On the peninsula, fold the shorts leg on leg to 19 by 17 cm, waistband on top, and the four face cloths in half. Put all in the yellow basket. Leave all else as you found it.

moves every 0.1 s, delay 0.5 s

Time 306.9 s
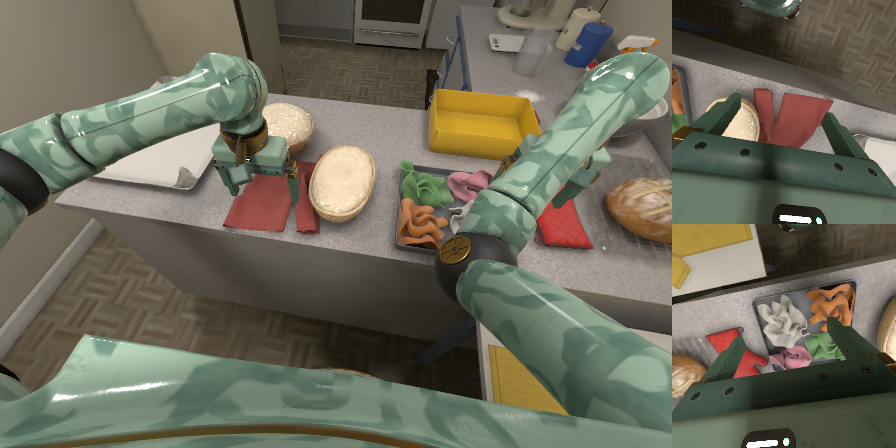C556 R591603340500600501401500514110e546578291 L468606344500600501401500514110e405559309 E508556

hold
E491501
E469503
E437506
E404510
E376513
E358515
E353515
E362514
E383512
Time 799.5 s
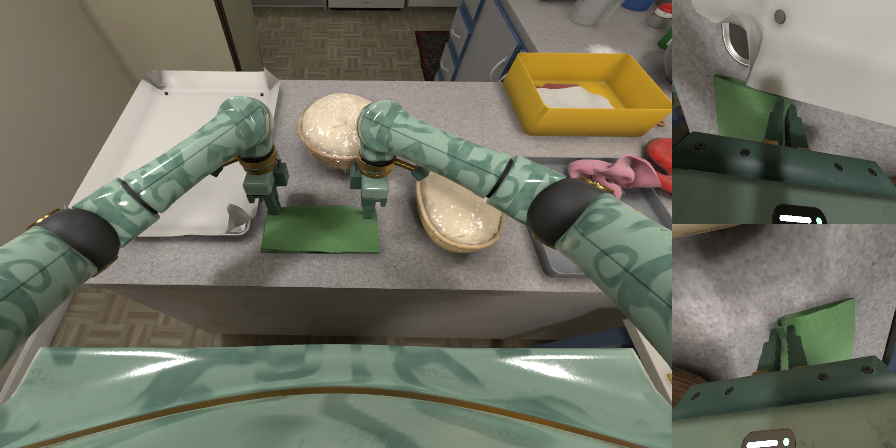C560 R521634338499599484498484401010e579576302 L469634339505599484503515599005e419583293 E500560

R500492498504499499500 L498493498503500500500
R500488498505500500500 L498489497504500500500
R500485497505500500500 L499486496505500500500
R501483497504500500500 L499485497505500500500
R500482497505500500500 L499483497504500500500
R500480498506500499500 L499480497505500500500
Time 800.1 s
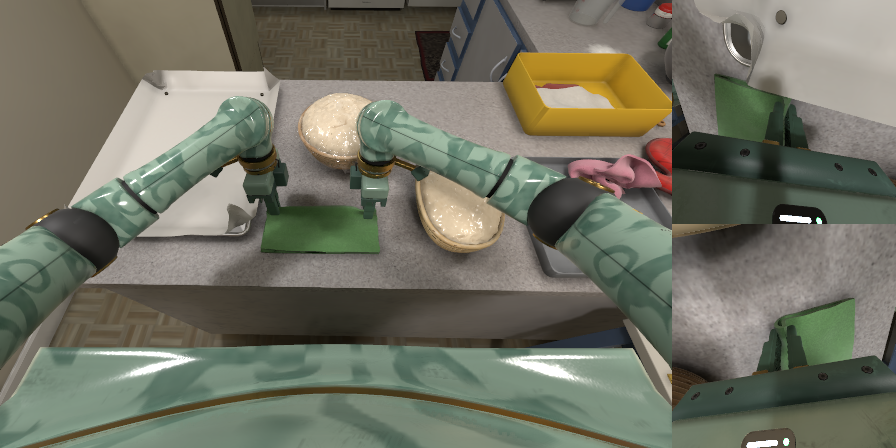C560 R521634338500599485498485401010e579576302 L469633339505599486502514599005e418582293 E500560

R500478498507499499500 L500478498507500500500
R500474497507499500500 L499475498508500500500
R500472497507500500500 L500473497508500500500
R500470498507500500500 L500470498508500500500e491489503
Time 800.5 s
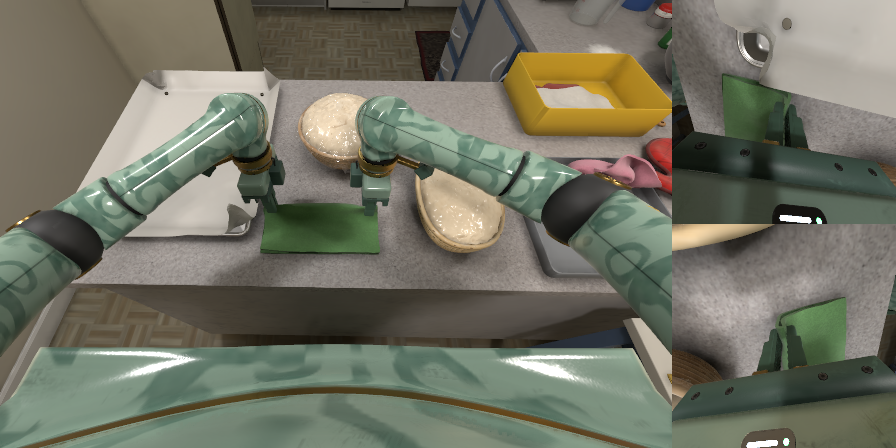C560 R521628337500600492498492400010e583574302 L468628338505600492502508600005e414581292 E500560

R500470498507500499500 L500470498507500500500e493489504
R500470499507500499500 L500469499507500500500
R500470500507500500500 L500470500507500500500
R501469502507500500500 L502469502508502500500
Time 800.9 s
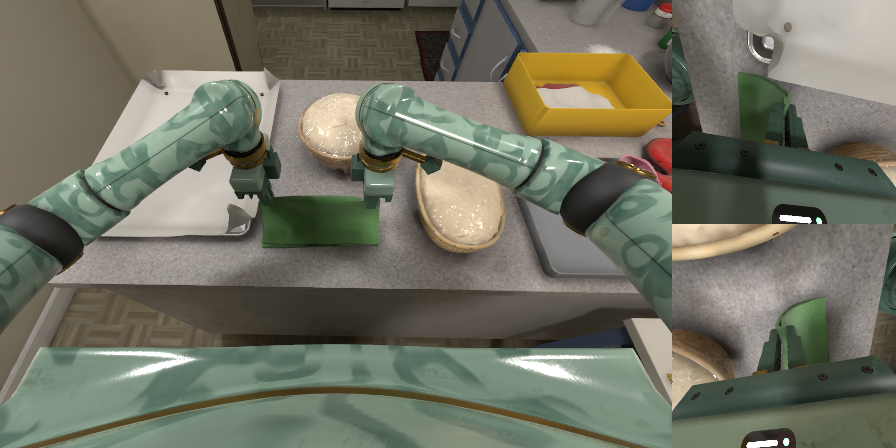C560 R521619336500600502499502400010e586570304 L468619337505600502502498600005e409578292 E500560

R504469504507499500500e505483504 L504469504507503501500
R507468507507498500500e506484503 L507468506507504501500
R509468510507499500500e508482502 L510468507507504501500
R511467512507499500500e509481501 L513467509508504501500
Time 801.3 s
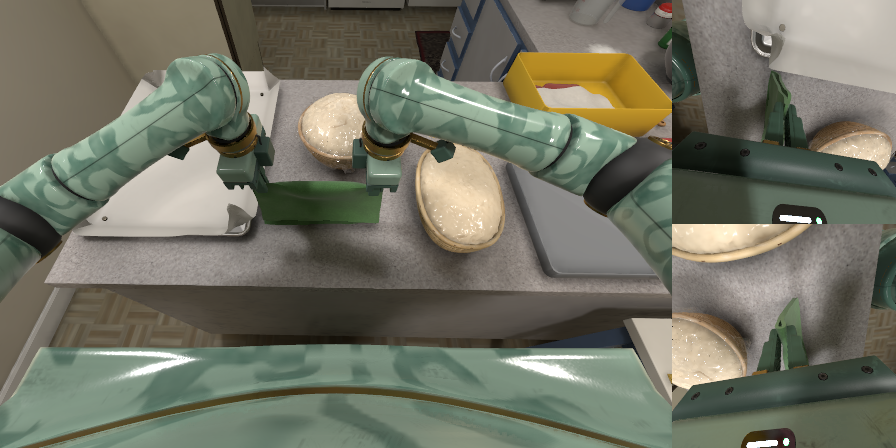C560 R521606335501599513499513401010e589563306 L468606336506599513502487599005e406572294 E500560

R513467513507499500500 L514467510508504500500
R513470512507498499500 L514470509508504500500
R512471512508499499500 L513471509508504500500e512486511
R511473511508499500500 L513474508507504501500e512489510
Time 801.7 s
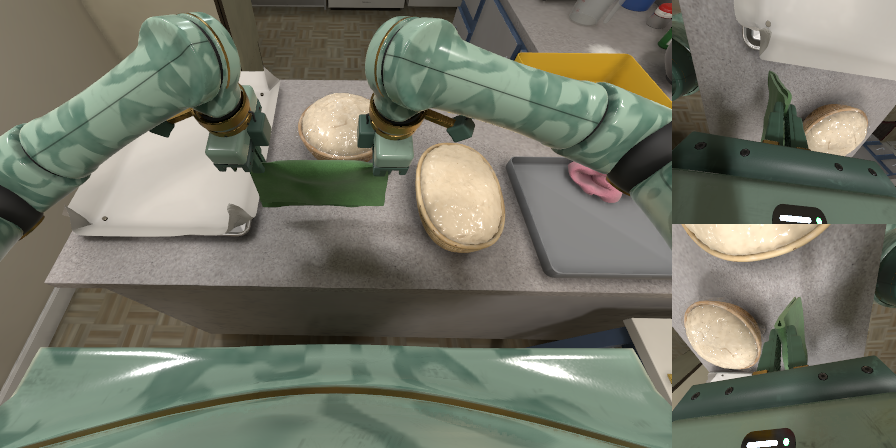C560 R523593337500597524500524403010e592555308 L470593338506597523506477597005e405565298 E500560

R510477510507499500500 L510478507507504501500
R505486506504499500500 L506486504
hold
hold
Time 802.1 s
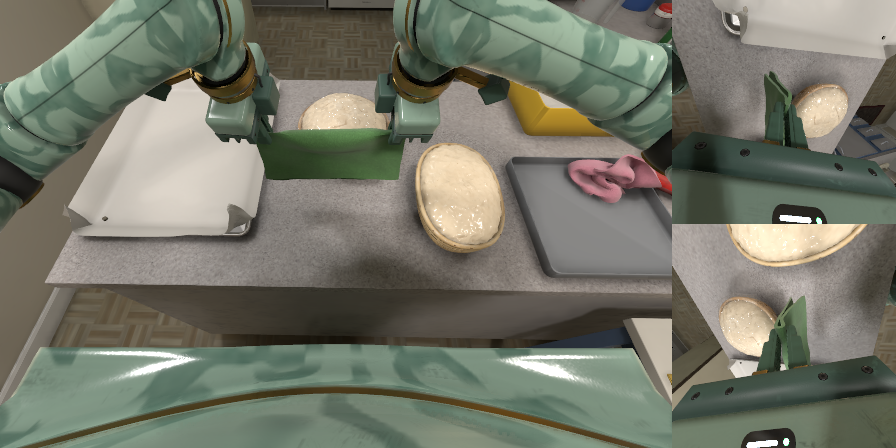C560 R528579343499594533502533406010e596547308 L475579342506594533511466593005e409557303 E500560

R500500499
hold
B500497500
B501491498
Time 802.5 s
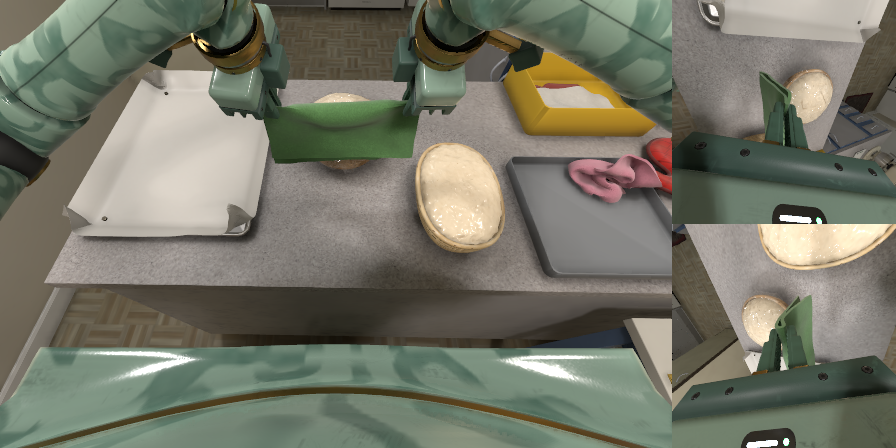C560 R531570347499591542503542409010e599543307 L479570345507591541516459590005e412552307 E500560

L501499500501500500500 B503483496
L503499500 B504474495
B505466494
B505459492
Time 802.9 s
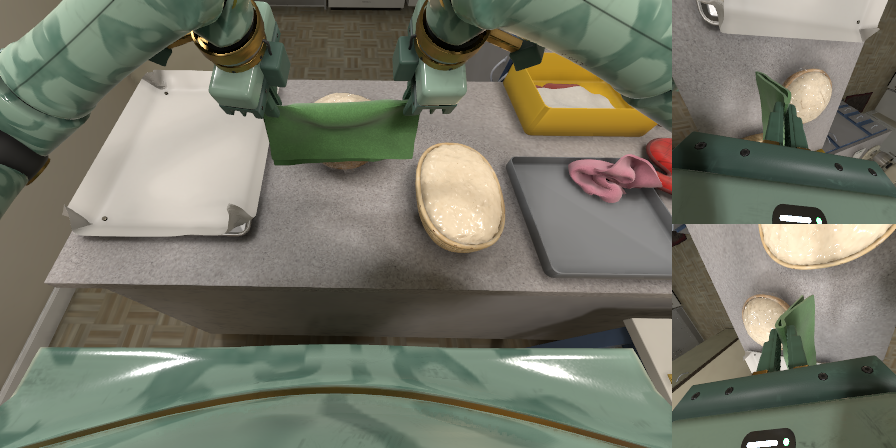C560 R531570346499591542503542409010e599543307 L480570345507591541516459590005e413552307 E500560

B506453491
B507447490
B508442489
B508439488
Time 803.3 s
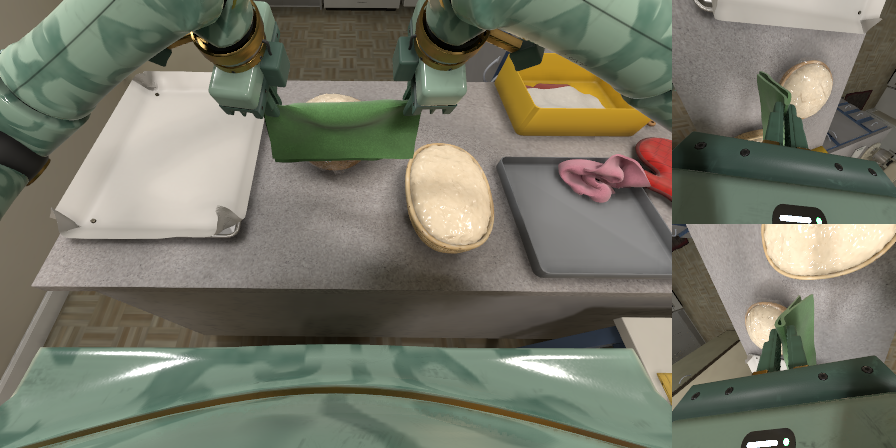C560 R532570346499591542504542409010e599543307 L480570345507591541516458589005e413553307 E500560

B508436488
B509435488
B509436488
B508437488
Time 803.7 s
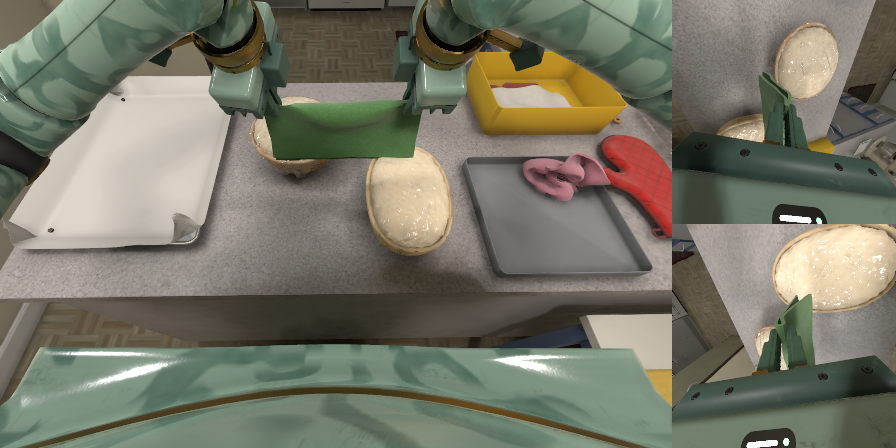C560 R532570346499591542503542409010e600543308 L480570345507591541516458589005e413552307 E500560

B508440488
B508444489
B507448490
B506454491
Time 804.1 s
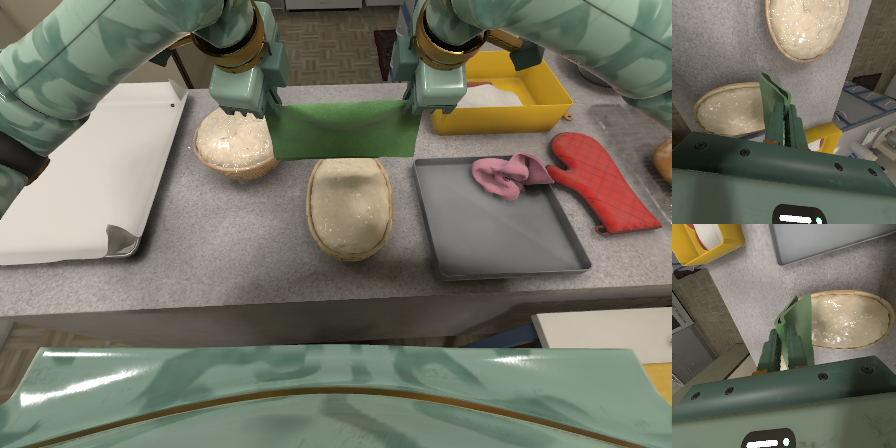C560 R531570346499591542503542409010e599543308 L480570345507591541516458589005e413552307 E500560

B505462493
B504469494
B503476495
B502485497
